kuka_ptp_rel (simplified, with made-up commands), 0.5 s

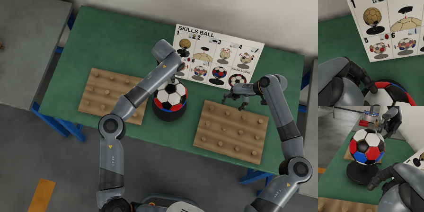R joints 74 58 -64 67 131 -80 -38, 617 -195 990, -39 16 -91, 39 92 0, 41, tips 16 7 123, 27 85 125, 6 44 75, -13 40 67. L joints 91 36 -73 56 95 -88 61, 688 90 1031, -50 -29 -82, -78 -26 57, 9, tips 17 -29 123, 25 -65 125, 6 -44 74, -13 -41 67. Torso joints 631. Base. Camera 103 66 2334, 32 5 -95, 14 -99 0

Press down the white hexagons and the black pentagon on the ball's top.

R: GRIP(40.4)
L: PTP_REL {A1 0.16, A2 -0.50, A3 0.11, A4 -0.97, A5 -0.07, A6 -0.18, A7 -0.43}
L: GRIP(11.9)
L: SET_thumb({thumb_x -0.3, thumb_y 1.1, thumb_z 0.8})
